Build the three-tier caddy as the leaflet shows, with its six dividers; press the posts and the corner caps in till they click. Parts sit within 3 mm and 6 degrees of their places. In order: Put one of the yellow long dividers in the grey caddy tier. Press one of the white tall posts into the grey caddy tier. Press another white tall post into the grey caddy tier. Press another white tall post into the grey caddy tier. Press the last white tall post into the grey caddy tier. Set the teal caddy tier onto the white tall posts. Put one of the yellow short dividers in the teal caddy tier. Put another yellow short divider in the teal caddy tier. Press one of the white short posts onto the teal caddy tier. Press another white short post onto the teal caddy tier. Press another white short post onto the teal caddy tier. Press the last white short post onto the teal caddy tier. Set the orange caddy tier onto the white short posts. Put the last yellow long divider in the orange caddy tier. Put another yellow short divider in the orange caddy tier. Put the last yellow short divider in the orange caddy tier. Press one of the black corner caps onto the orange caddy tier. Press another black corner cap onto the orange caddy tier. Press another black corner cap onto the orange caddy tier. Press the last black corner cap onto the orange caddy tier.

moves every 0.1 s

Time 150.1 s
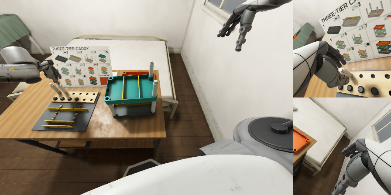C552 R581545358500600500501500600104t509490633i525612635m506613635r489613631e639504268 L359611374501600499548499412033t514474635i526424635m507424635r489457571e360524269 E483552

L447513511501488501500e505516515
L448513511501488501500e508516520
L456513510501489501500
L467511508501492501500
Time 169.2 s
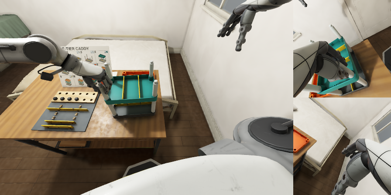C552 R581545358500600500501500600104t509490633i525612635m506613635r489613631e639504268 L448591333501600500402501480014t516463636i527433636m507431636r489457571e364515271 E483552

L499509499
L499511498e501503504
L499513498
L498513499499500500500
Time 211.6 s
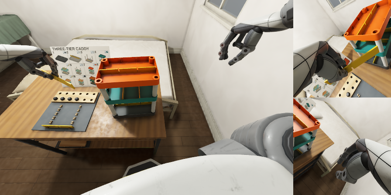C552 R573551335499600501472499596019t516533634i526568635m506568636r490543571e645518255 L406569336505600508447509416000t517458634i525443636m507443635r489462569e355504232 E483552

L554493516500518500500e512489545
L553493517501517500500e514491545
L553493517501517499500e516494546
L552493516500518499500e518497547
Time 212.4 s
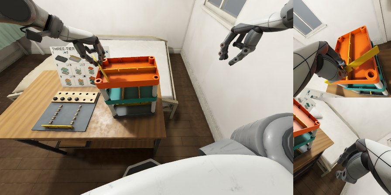C552 R573551335499600501472499596019t516533634i526568635m506568636r490543571e645518255 L451564350508600504413509452000t517458634i525443636m507443635r489462569e370500270 E483552

L552493516500518499500e530511547
L552493516500518499500e533513546
L553493516501518499500e537514545
L552498515501517499500e540517544
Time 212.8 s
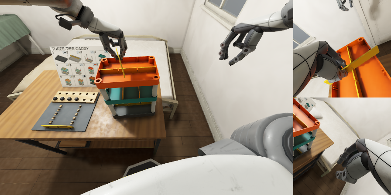C552 R573551335499600501472499596019t516533634i526568635m506568636r490543571e645518255 L473561357509600502403509476000t517458634i525443636m507443635r489462569e384505289 E483552

L548504514500516499500e540519540
L535512510500512500500
L520517506501507500500
L507512501
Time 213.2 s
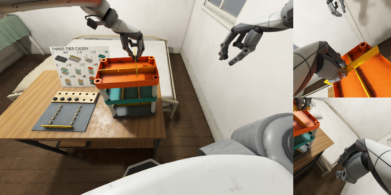C552 R573551335499600500472499596019t516533634i526568635m506568636r490543571e644518254 L488565362509600500401509494000t517458634i525443636m507443635r489462569e396512301 E483552

hold
hold
hold
L502502500498501500500
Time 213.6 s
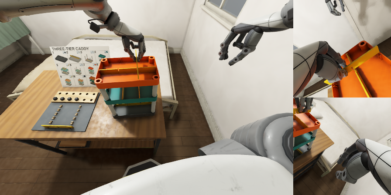C552 R573551335499600501472499596019t516533634i526568635m506568636r490543571e645518255 L489567362510600501401510494000t517458634i525443636m507443635r489462569e397512302 E483552

L503505500497502500500
L502507500
L499507499
L497505498500500500500
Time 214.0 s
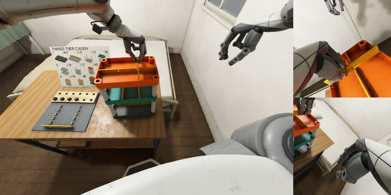C552 R573551335499600500472499596019t516533634i526568635m506568636r490543571e645518254 L490569362510600498401509496000t517458634i525443636m507443635r489462569e398515304 E483552

L496503498
L496501498
hold
L500501499
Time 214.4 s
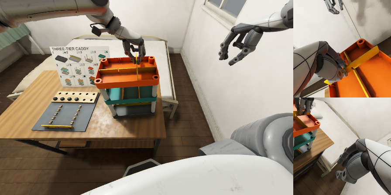C552 R573551335499600501472499596019t516533634i526568635m506568636r490543571e645518255 L489571362510600498401509496000t517458634i525443636m507443635r489462569e397516304 E483552

L503501499
L501501499
L498500498
L498500498
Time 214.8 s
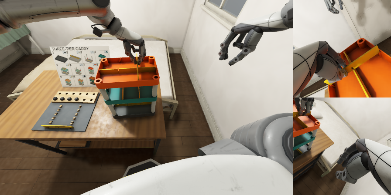C552 R573551335499600500472499596019t516533634i526568635m506568636r490543571e645518254 L489571362509600498401509496000t517457634i525443636m507443635r489462569e398516304 E483552

L499500498
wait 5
L499499498
hold
hold
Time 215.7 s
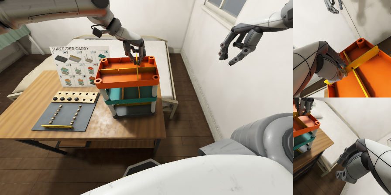C552 R573551335499600500472499596019t516533634i526568635m506568636r490543571e645518254 L489572362509600498401509496000t517457634i525443636m507443635r489462569e397516304 E483552

L499504498
L499510498e502505503
L499513499e502505503
L499511499
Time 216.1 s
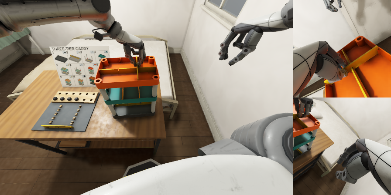C552 R573551335499600500472499596019t516533634i526568635m506568636r490543571e645518255 L489575362509600498401509496000t517458634i525443636m507443635r489462569e397517304 E483552

L499506498
hold
hold
hold
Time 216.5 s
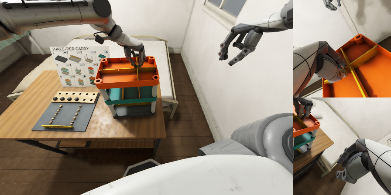C552 R573551335499600500472499596019t516533634i526568635m506568636r490543571e645518254 L489577362510600498401509496000t517458634i525443636m507443635r489462569e397518304 E483552

Le499512503
Le495529505
Le494543507
L499500499e496549507
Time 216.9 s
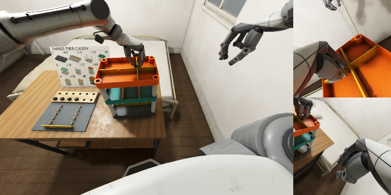C552 R573551335499600500472499596019t516533634i526568635m506568636r490543571e645518255 L489577362509600498401509496000t517457634i525443636m507443635r489462569e395528306 E483552

L500500499500500500500e501552507
Re500500502 Le506553507
Le512553507
Le515551505
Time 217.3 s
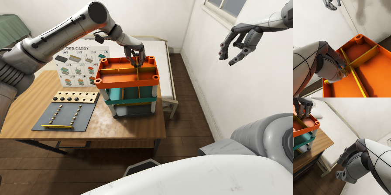C552 R573551335499600501472499596019t516533634i526568635m506568636r490543571e645518254 L489577362509600498401509496000t517458634i525443636m507443635r489462569e396549308 E483552

Le520548505
L499500498e515531503
Le509514502
hold
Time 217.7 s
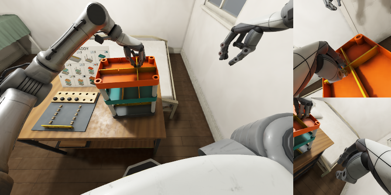C552 R573551335499600500472499596019t516533634i526568635m506568636r490543571e645518255 L489577362510600498401509496000t517458634i525443636m507443635r489462569e401562309 E483552

hold
Lt503483493i498510496m499509495r500501502
Lt501493498i499504499m500504499r500501501
Lt500501500i500499500m500499500r500500499
Lr500499499
Li500499500
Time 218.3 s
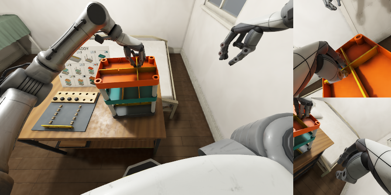C552 R573551335499600500472499596019t516533634i526568635m506568636r490543571e645518255 L489577362509600498401509496002t517459634i525441636m507442635r489462569e401562309 E483552

Lt500501500m500499500
Lt500502500i500498500m500498500
Lt499505500i500494500m500493500r500499500
Lt499505500m500494500r500497501
Lt499503500r500496501
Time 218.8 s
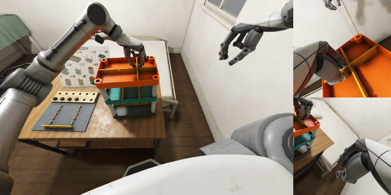C552 R573551335499600500472499596019t516533634i526568635m506568636r490543571e645518255 L489577362509600498400509496011t516464634i525436636m507436635r489461570e401562309 E483552

Lt500500501i501499499r500497501
Lt500499500r500498501
L499498499t500499500
L499486498
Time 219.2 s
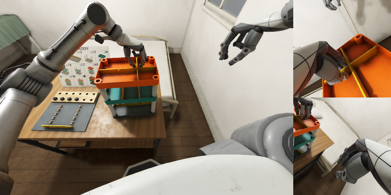C552 R573551335499600500472499596019t516533634i526568635m506568636r490543571e645518255 L489576362509600498400509496012t516464634i526435635m507435635r489457571e401562309 E483552

L499471498r500499500
L487465493500496500500
L471470487500490500500
L456482482500485500500
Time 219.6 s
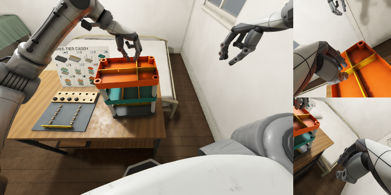C552 R573551335499600500472499596019t516533634i526568635m506568636r490543571e644518254 L481564359509600499401509487012t516464634i526435635m507435635r489456571e396556307 E483552

L447495479500483499500
L445503478500482499500
L445506477500482500500
L446507477500482501500
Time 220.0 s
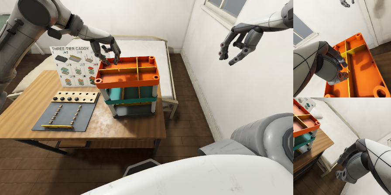C552 R573551335499600500472499596019t516533634i526568635m506568636r490543571e645518255 L459565351510599502408510462012t516464634i526435635m507435635r489456571e377560293 E483552

L446506478500482500500
L445506478499482500500
L444506478499482500500
L445506477500482500500
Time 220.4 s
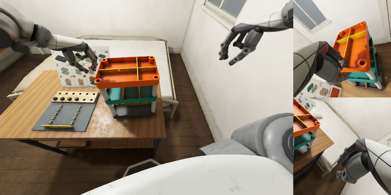C552 R573551335499600500472499596019t516533634i526568635m506568636r490543571e645518255 L437568342509599505421510439012t516464634i526435635m507435635r489456571e360562273 E483552

L445506477500482501500
L446506478499482501500
L446507478499482501500
L446507478500482500500
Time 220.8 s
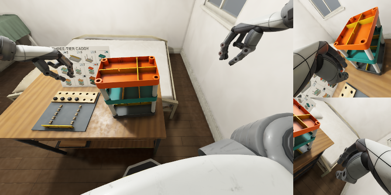C552 R573551335499600500472499596019t516533634i526568635m506568636r490543571e645518255 L414571334507599507440510421012t516464634i526435635m507435635r489456571e350560249 E483552

L445506478500482500500
L446506478500482501500
L446506478500482501500
L446506478500482501500
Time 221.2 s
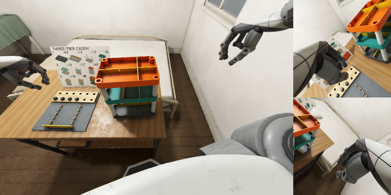C552 R573551335499600500472499596019t516533634i526568635m506568636r490543571e645518255 L392573325505599509462511408012t516464634i526435635m507435635r489456571e345555224 E483552

L446506478499482501500
L447509478499482501500
L448512479500482501500
L454523481500484501500
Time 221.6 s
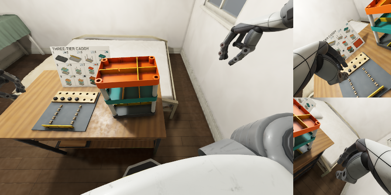C552 R573551336499600500472499596019t516533634i526568635m506569636r490543571e645518255 L370578317502599510486510401012t516464634i526435635m507435635r489456571e347547204 E483552

L463536484500487501500
L475549489500491501500
L487556495e503538493
Re500499501 L496559498e504542498
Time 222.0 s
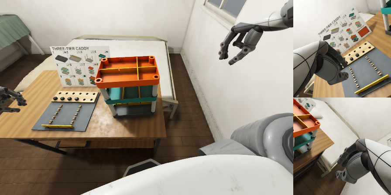C552 R573550336499600501472499596019t516533634i526568635m506568636r490543571e645518256 L361597314501599510496510401012t516464634i526435635m507435635r489456571e349555196 E483552

L501559499e506544499
L502558499
L502559499
L501557499
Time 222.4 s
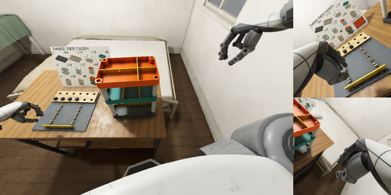C552 R573551336499600501472499596019t516533634i526568635m506568636r490543571e645518256 L361622314501599510496510401012t516464634i526435635m507435635r489456571e351574196 E483552

L501556499500499500500
L501547499
L501535499
L501519499
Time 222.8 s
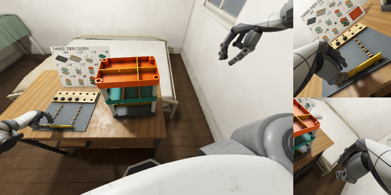C552 R573551336499600501472499596019t516533634i526568635m506568636r490543571e645518255 L361640313501600510497510401012t516464634i526435635m507435635r489456571e356587196 E483552

hold
hold
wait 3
L500499500
L501499501
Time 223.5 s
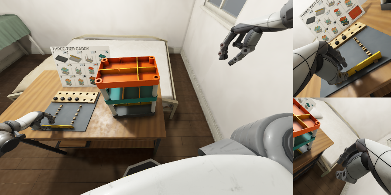C552 R573551336499600501472499596019t516533634i526568635m506568636r490543571e645518256 L361641314501599510497510401012t516464634i526435635m507435635r489456571e357589196 E483552

hold
hold
hold
L500504499
L500509499500501501500
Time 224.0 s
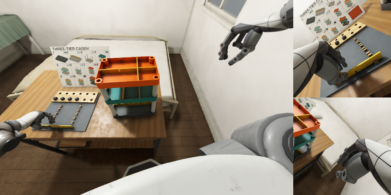C552 R573551336499600501472499596019t516533634i526568635m506568636r490543571e645518256 L361642314501599510497510401012t516464634i526435635m507435635r489456571e357589196 E483552

L500513500
L501512500500500500500
L501508499
hold
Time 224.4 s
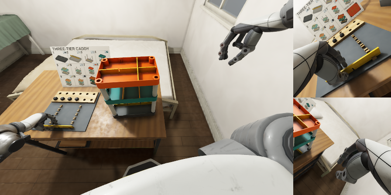C552 R573551336499600501472499596019t516533634i526568635m506568636r490543571e645518255 L361647314500600510497510401012t516464634i526435635m507435635r489456571e358592197 E483552

hold
hold
L500500500t500497500i500502500m500503500
L500502500t501496500i500504500m500505500
L500502499t501496500
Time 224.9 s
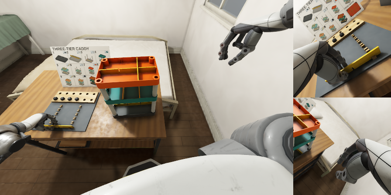C552 R573551336499600501472499596019t516533634i526568635m506568636r490543571e645518256 L361647314500600510497510401008t517462634i526437635m507437635r489456571e358592197 E483552

L500501499t501496500i500504500m500505500
Lt501496500i500504500m500505500
L501500499i500504500m500505500
Lt500501500i500505500m499500500
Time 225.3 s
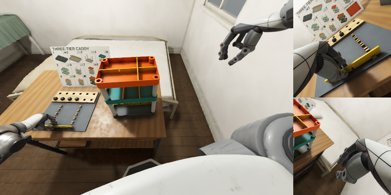C552 R573551336499600501472499596019t516533634i526568635m506568636r490543571e645518256 L361648314500600510497510401001t517459635i526441635m507442636r489456571e358593197 E483552

Lt500495498i499501499m499503498
Lt501486495i498505498m499507496r500500498
Lt502478492i497508496m499511495r500500497
Lt502478491i498510496m499512494r500500497
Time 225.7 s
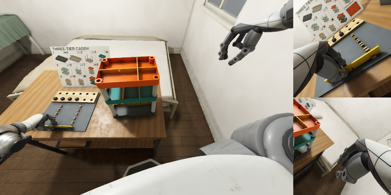C552 R573551336499600500472499596019t516533634i526568635m506568636r490543571e645518256 L361648314500600510497510401000t517457634i525442635m507442635r489456569e358593197 E483552

Lt502479491r500500497
Lt502479491i498510496r500500497
Lt502479492r500500497
L501500499t502479492r500499497
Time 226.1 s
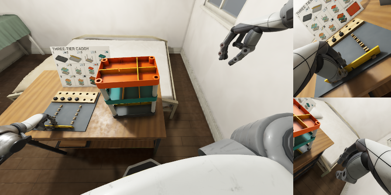C552 R573551336499600501472499596019t516533634i526568635m506568636r490543571e645518256 L361648314500600510497510401000t517457634i526442635m507442635r489456565e358593197 E483552

Lt501479492r500499497
Lt501479491r500499497
L500500499t501479491r500499497
Lr499502502
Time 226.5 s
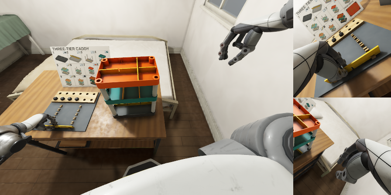C552 R573551336499600501472499596019t516533634i526568635m506568636r490543571e645518256 L361648314500600510497510401000t517457634i526442635m507442635r489455561e358593197 E483552

Lr499502503
hold
Lr500502502
hold
Lr500502502
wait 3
